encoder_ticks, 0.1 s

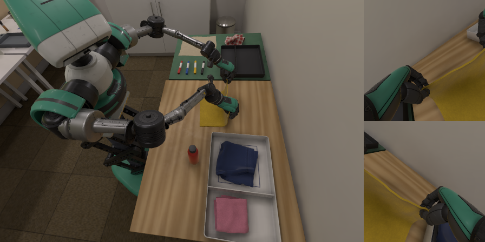R joints 96 4 -109 71 53 -55 82, 607 90 114, 6 5 -100, 100 8 6, 0, tips 15 42 123, 21 56 125, 4 56 124, -13 51 122, -27 53 109. L joints 68 65 -72 95 57 -47 40, 592 308 121, 5 -9 -99, -100 0 -5, 0, tips 16 -41 124, 22 -56 125, 4 -54 124, -13 -51 122, -27 -52 110. Torso joints 251. Base. Camera 530 -492 876, -17 55 -82, 98 15 -10
3136,2097,803,2851,2655,1422,2982,0,15,42,123,21,56,125,4,56,124,-13,51,122,-27,53,109,2824,2784,1225,3130,2697,1517,2504,0,16,-41,124,22,-56,125,4,-54,124,-13,-51,122,-27,-52,110,251,0,0,2048

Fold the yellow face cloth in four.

3148,2104,782,2892,2623,1418,3036,0,16,52,119,20,48,122,4,56,124,-13,52,122,-27,53,109,2806,2813,1225,3170,2658,1542,2543,0,17,-57,117,21,-46,121,4,-52,123,-13,-51,122,-27,-52,110,251,0,0,2048
